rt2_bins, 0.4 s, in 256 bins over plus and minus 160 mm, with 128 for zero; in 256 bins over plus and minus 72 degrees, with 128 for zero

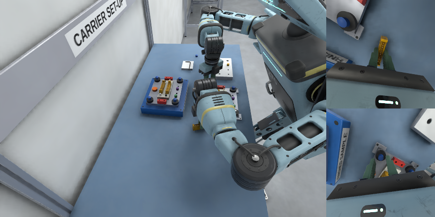R 362 -157 61, 0 -1 -100, -87 -49 0, 30. L 436 94 26, 0 0 -100, -16 99 0, 15. Base. Camera 553 613 670, 6 -70 -71, -100 0 -9

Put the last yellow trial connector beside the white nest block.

0 133 91 127 128 128 128 186 124 123 152 129 128 132 255 128 128 128
